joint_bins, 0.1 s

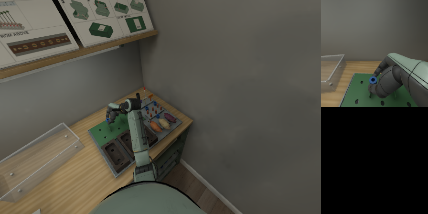R joints 1 25 101 36 -89 10, 677 165 128, -11 56 -82, 98 22 3, 10, tips 19 36 148, 21 75 150, 8 54 76, -14 51 67. Torso joints 626. Base. Camera 108 -22 748, 68 -19 -71, -27 -96 0

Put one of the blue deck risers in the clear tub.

121 129 128 130 125 126 0 128 128 128 128 128 128 128 128 128 128 128 128 128 128 128 128
